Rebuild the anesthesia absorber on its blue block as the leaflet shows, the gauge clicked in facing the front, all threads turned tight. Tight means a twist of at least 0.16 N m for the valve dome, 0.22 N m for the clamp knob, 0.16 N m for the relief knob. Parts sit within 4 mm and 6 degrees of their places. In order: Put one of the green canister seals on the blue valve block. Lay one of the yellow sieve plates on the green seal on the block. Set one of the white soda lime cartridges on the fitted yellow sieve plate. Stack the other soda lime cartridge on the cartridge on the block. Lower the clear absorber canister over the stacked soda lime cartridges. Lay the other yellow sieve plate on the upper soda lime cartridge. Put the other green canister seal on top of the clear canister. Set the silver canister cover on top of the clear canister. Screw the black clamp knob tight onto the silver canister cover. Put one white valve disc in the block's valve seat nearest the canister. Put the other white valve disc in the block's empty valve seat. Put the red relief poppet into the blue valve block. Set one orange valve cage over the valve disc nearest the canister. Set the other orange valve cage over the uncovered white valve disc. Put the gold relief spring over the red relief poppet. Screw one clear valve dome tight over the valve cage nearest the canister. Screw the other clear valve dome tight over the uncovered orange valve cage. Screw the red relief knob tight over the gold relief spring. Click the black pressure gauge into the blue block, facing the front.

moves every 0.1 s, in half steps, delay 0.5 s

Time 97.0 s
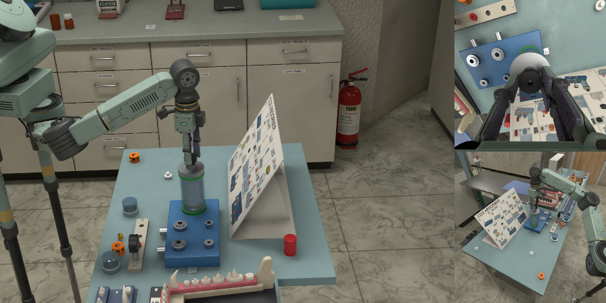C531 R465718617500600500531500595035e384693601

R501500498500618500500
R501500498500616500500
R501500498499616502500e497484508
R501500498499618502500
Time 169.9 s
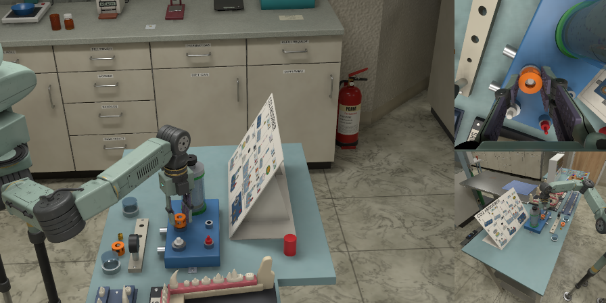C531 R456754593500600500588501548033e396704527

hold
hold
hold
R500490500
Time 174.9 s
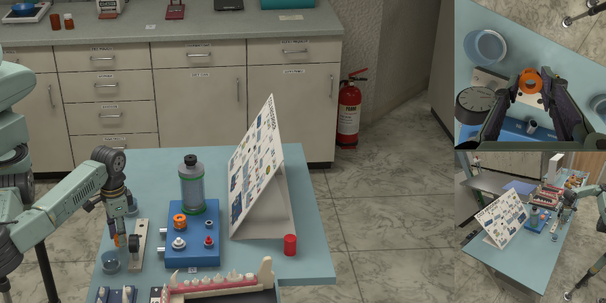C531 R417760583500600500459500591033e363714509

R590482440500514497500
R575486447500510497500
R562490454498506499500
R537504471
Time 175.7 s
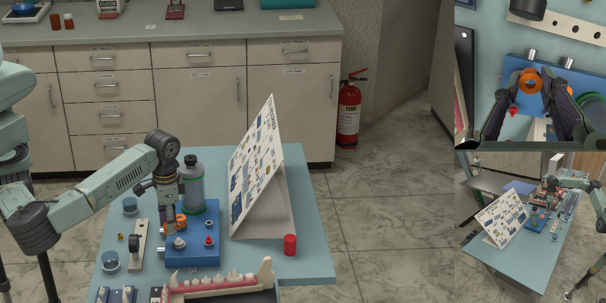C531 R453747574500600501475499597033e383706519

hold
R500502500
R500506500
R500510500
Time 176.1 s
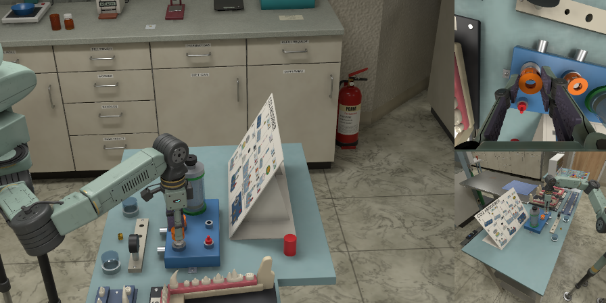C531 R457749572500600500477500597033e385707519

R500512500
R500512500
R500512500
R500512500
R500510500
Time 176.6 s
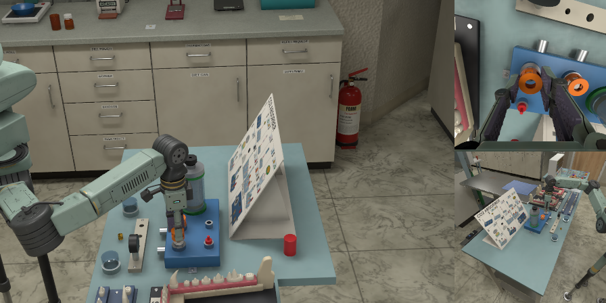C531 R457750572500600500477500597033e385707519

R500510500
R500512500
R500510500
hold
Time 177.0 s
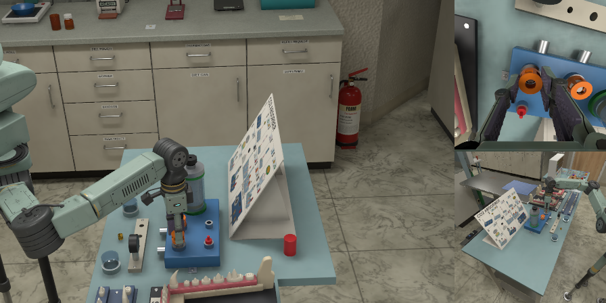C531 R457752572500600500477500597033e385708519

hold
R500500500500500500511
hold
hold
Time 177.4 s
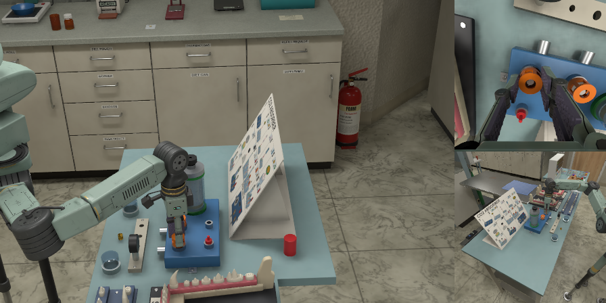C531 R457755572500600500477500597033e385709519

hold
R500498500
R500480500
R496458502
R479444512
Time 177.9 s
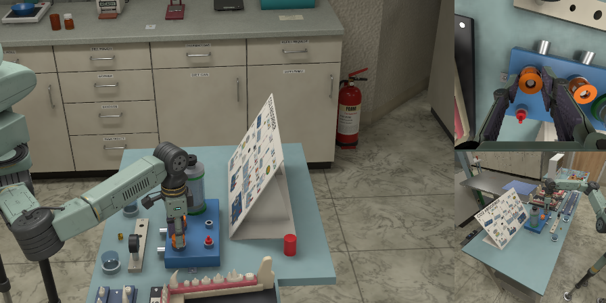C531 R457755572500600500477500597039e385709519

R456444522500500500492
R423458539e464470491
R397478553500500500486e457474487
R387500560
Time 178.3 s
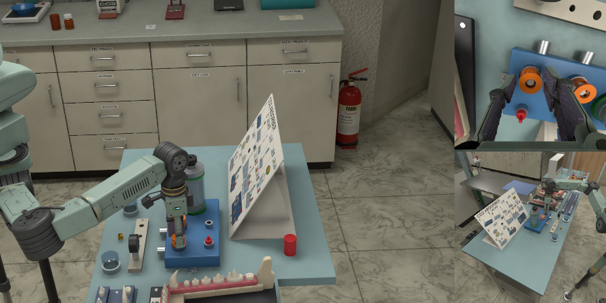C531 R457754571500600500477500597044e385709519

R383516562
R392540556
R405560549
R424574540
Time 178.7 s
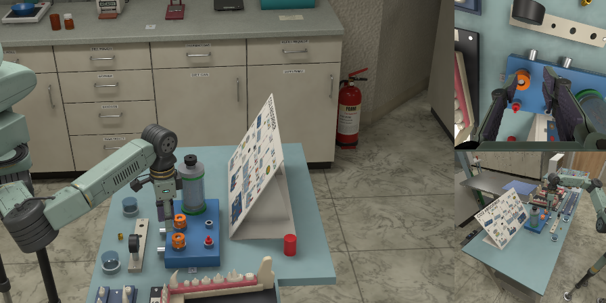C531 R448743576501600500477500597036e381703518

R447572530e498520493
R470560517e499518494
R487542508e501512498
R496520502e501510498
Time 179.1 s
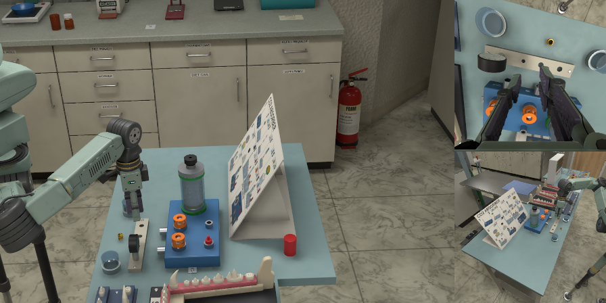C531 R425746588501600499477501597028e373701515

R499506502
hold
hold
R501514498
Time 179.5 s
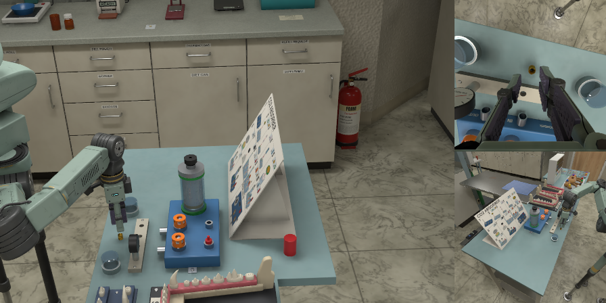C531 R413760594501600500477501597028e372705514

R501528498
R500534500
R500526500
R500514500
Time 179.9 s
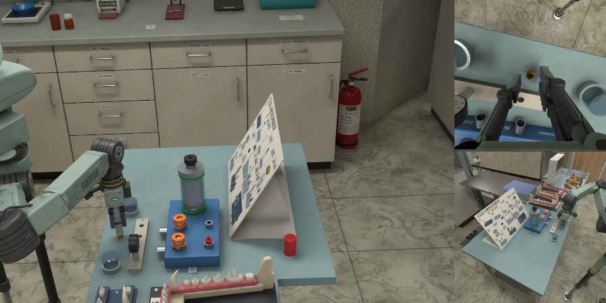C531 R412762595500600500477500597028e372706514

hold
hold
R500500500500500500481
hold
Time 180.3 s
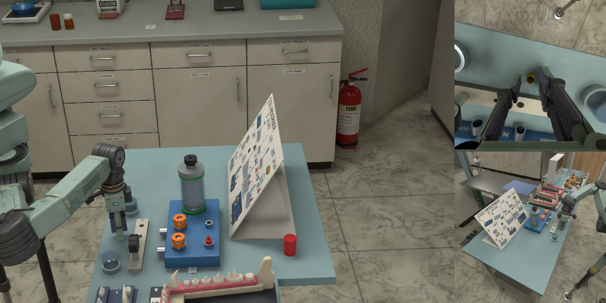C531 R412767595500600500477500597028e373708513

hold
hold
hold
hold
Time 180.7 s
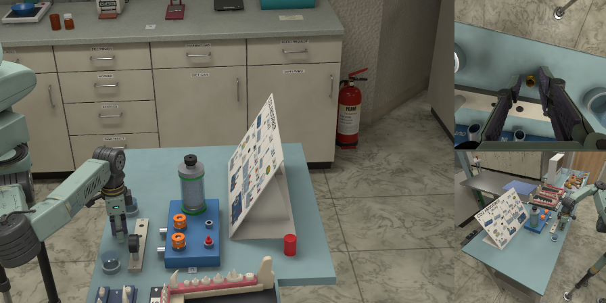C531 R412769595500600500477500597028e373709513

hold
hold
R504482498
R514462495
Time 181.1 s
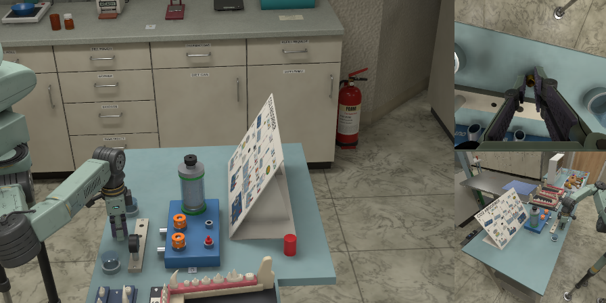C531 R412769595500600500477500597012e373709513

R542446484
R572440474
R595438467
R605440464
R608446464
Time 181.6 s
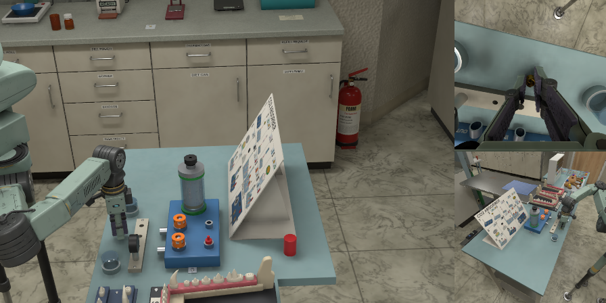C531 R413766594500600500477500597012e373709513

R609450462
R613456460
R616462460
R616474460
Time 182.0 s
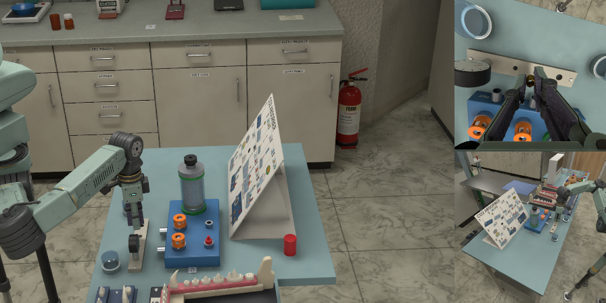C531 R429754589500600501477499597012e376705515

R612488462
R597510465
R576526472
R546534482
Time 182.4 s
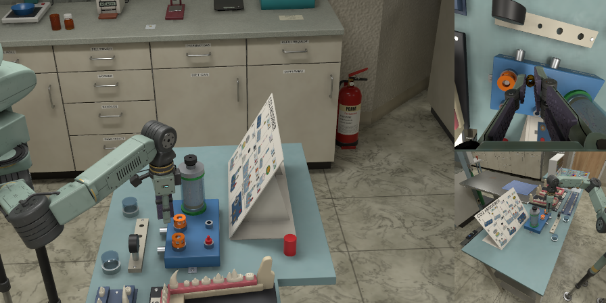C531 R452743581499600501477499597012e385702521

R522532491
R506520499
R502508501
hold
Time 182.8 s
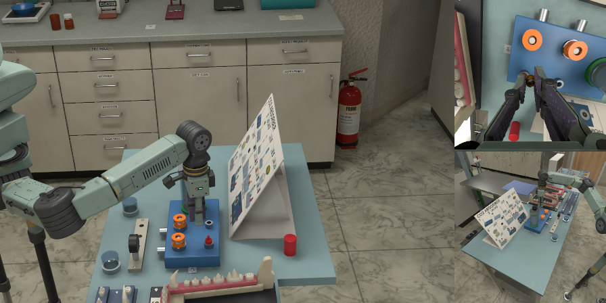C531 R473742573499600501477499597012e396702528

hold
R500502500
R500504500
R502508501
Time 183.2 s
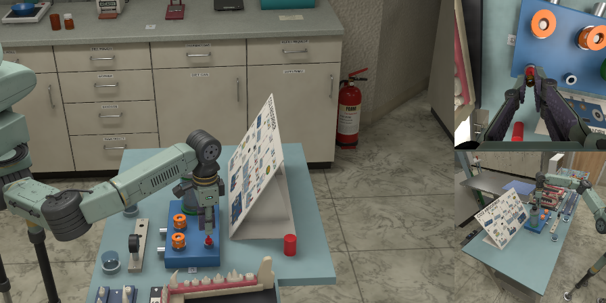C531 R477747572500600500477500597012e400705530

R502512501
R500512500
R500512500
R500510500
R500510500
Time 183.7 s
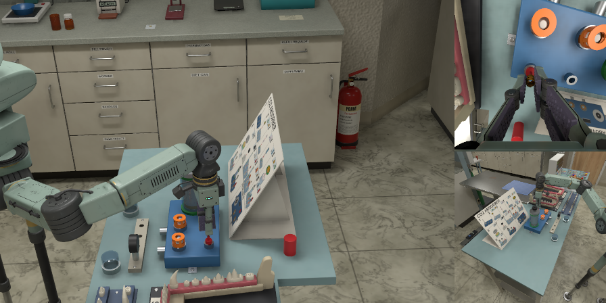C531 R477748572500600500477500597012e399705530

R500510500
R500512500
R500510500
R500506500
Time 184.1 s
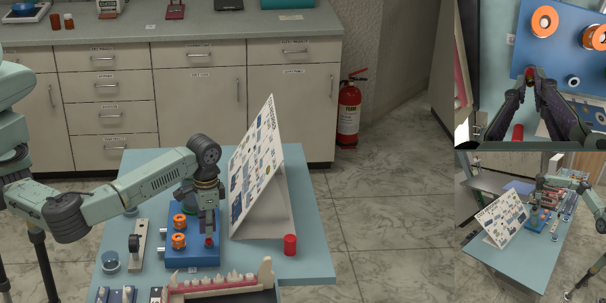C531 R478750572500600500477500597012e400706529

hold
hold
R500500500499500502510
hold
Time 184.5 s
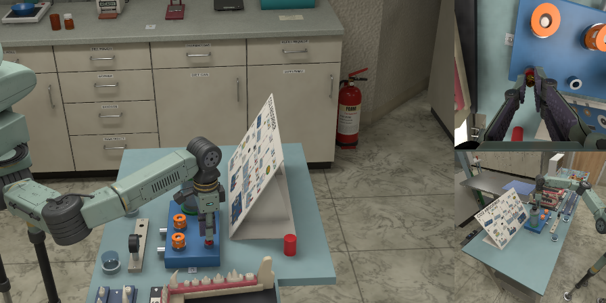C531 R478753572500600500477500597012e399707529

R500500500500500500500
hold
R500498500
R500482500
R497462500
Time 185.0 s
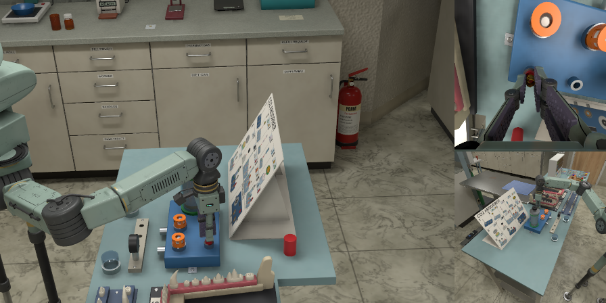C531 R478753572500600500477500597012e400708529

R477450507500508500500
R451452515500520500512e471466488
R429468521500538500500e454464478
R413486525500556500520e446470472
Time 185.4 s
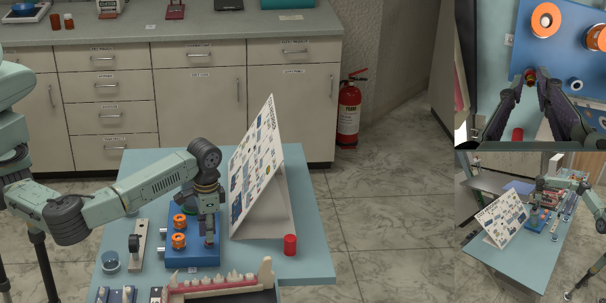C531 R478753572500600500477500597022e400708529

R397498533500564500500
R387504540502564501515
R386508551502562501500
R389514564500562503500
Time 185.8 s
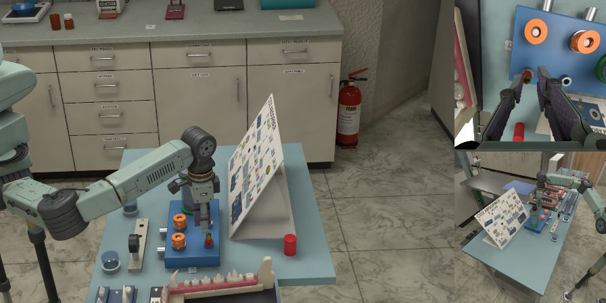C531 R473744573500600500483500599023e397703528

R401518581500562503500e490492497
R414522590503562502507e514500508
R427526600503562502500e543508520
R438526606502560501500e567518531
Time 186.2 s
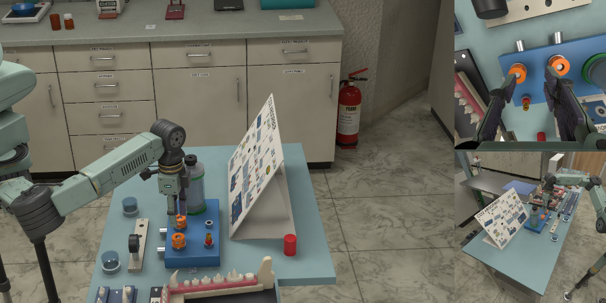C531 R453743580501600499524500597047e384697522

R447526603502562501500e573510543
R456526592502562501505e569506548
R465522576502548501500e556498545
R470520565502532501500e554510541
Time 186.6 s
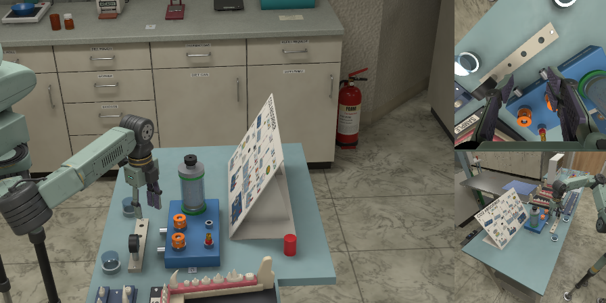C531 R432746595501600499564500577055e380693522

R479516547502518501500e545524529
R486514532e534524521
R494508515e516512509
R496502505
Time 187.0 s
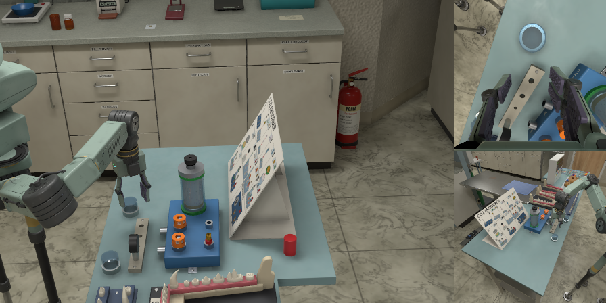C531 R421751616500600499590500543062e394694530

hold
hold
R500516500
R500530500
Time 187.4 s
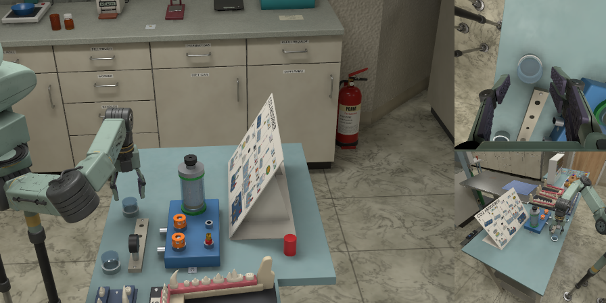C531 R416755626500600500596500528063e403697537

R500534500
R500530500
R500526500
R500524500
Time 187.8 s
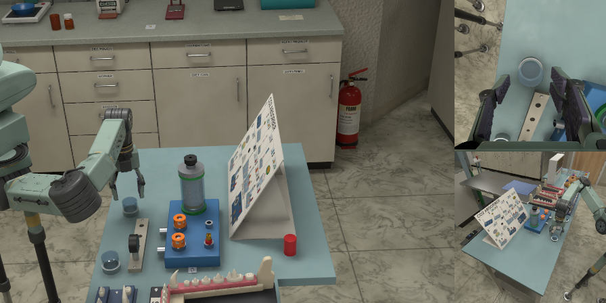C531 R415755627500600500596500528063e404697537

R500514500
hold
hold
R500500500500502500478
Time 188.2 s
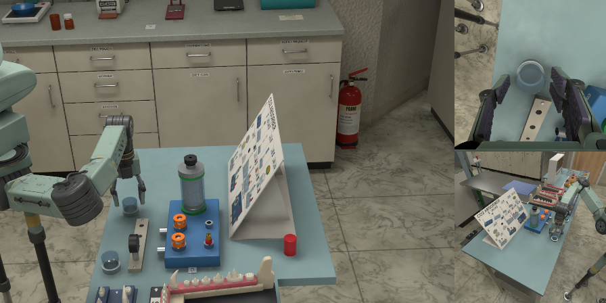C531 R415762627500600500596500528063e405700537

hold
hold
hold
hold
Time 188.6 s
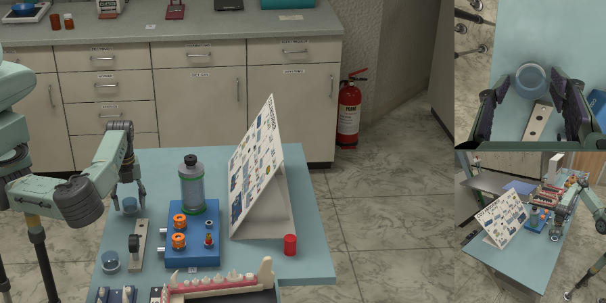C531 R415765627500600500596500528063e405701537

hold
hold
R500500500500500500496
hold
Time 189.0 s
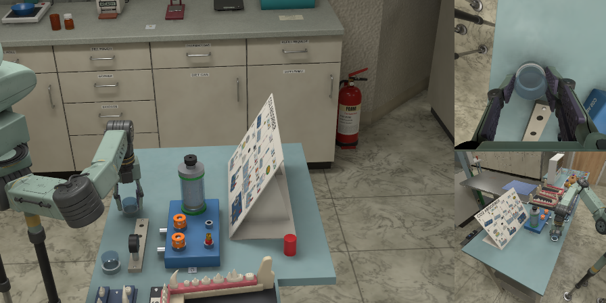C531 R415765627500600500596500527045e405701537

hold
hold
hold
R501480498500506500500
R506458495500514500500
